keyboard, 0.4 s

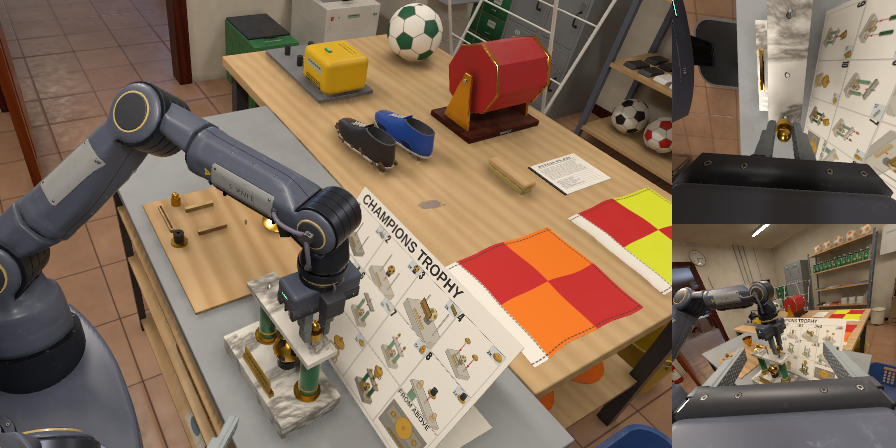R 1 519 253, 31 7 95, 94 12 -32, 110. L 34 665 526, 0 100 0, 85 0 53, 23. Base. Camera 876, 7 65 76, 99 -10 0

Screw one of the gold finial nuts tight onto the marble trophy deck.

L> a1 w1 x23
